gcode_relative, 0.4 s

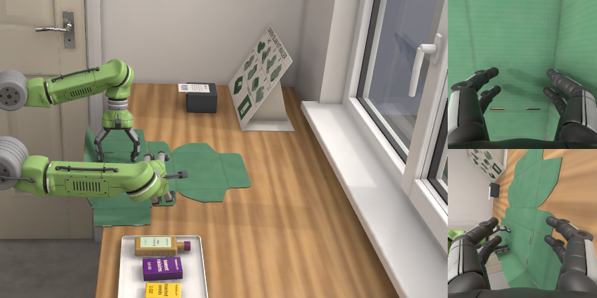R 700 -3 104, 18 87 -46, 20 -49 -84, 79, tips 19 -48 147, 18 48 147, -18 48 146, -18 -47 147. L 556 238 32, 0 -20 -98, -100 -9 2, 80, tips 18 48 147, 18 -48 147, -18 -48 147, -18 48 147. Base. Camera 730 -1438 954, 8 88 -47, 100 -5 7

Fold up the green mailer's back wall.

T1 G91 G1 X23.1 Y2.2 Z-12.2 A4.6 B8.3 C-6.7 S79.4
T2 G91 G1 X0.4 Y-0.2 Z0.1 A0.0 B-0.2 C0.1 S80.2
